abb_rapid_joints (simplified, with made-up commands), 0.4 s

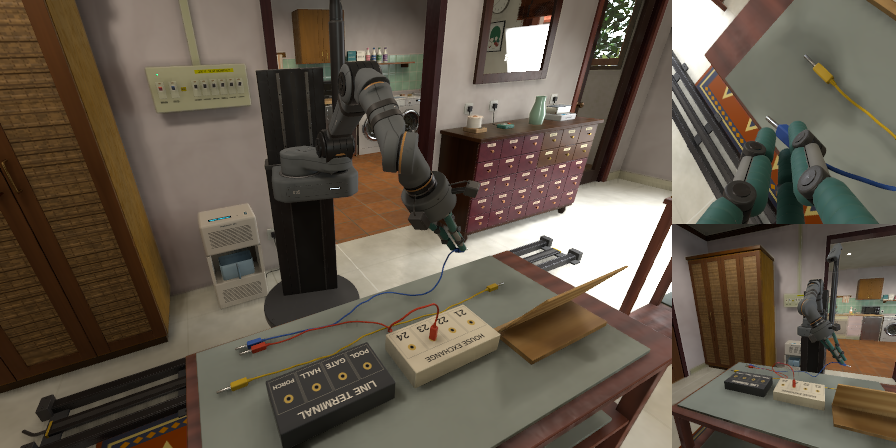R joints -45 37 42 86 21 73 44, 559 336 125, -12 57 -82, 98 18 -1, 14. Torso joints 594. Base. Camera 1175 -50 521, -89 13 -44, 17 98 -4
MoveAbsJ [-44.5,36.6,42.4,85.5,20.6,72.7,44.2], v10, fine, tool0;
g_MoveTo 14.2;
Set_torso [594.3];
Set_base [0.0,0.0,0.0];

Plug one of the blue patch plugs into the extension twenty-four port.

MoveAbsJ [-41.2,36.1,38.3,85.1,12.5,71.1,34.5], v200, fine, tool0;
g_MoveTo 0.4;
Set_base [-0.1,0.3,0.0];
